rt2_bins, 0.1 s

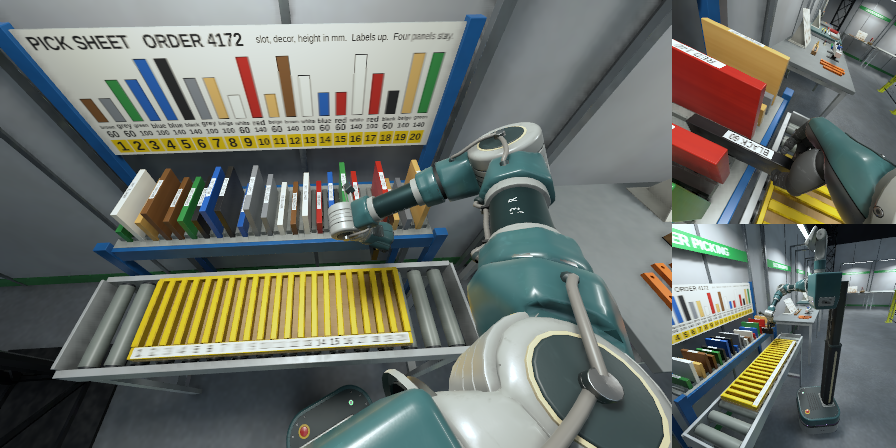R 449 -329 955, 26 -11 -96, -39 -92 0, 14, tips 15 26 125, 15 68 126, 7 43 73, -10 41 64, -22 39 59. Base. Head -26 52. Camera 121 -38 1578, 55 -27 -79, -44 -90 0

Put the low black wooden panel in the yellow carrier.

0 138 124 127 130 130 128 219 128 128 128 128 128 128 128 128 128 128 128 129 128 128 128 128 128 128 128 128
